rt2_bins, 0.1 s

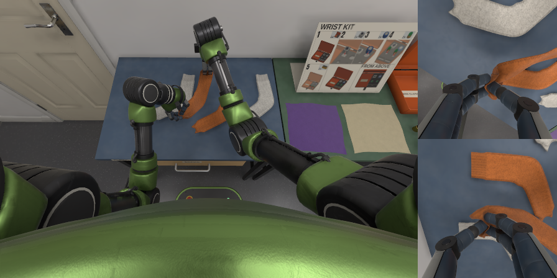R 657 9 262, -5 -1 -100, -100 -9 5, 0, tips 0 -8 145, 12 3 147, -12 3 147. L 439 117 263, 4 -4 -100, 59 -80 6, 0, tips 0 8 145, 12 -3 147, -12 -3 146. Base. Head 0 69. Camera 90 1 895, 36 0 -93, 0 -100 0

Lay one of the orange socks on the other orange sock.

0 126 115 126 130 115 125 255 128 128 128 128 128 128 128 128 128 127 117 126 128 128 125 255 128 128 128 128 128 128 128 128 128 128 128 128 128 128
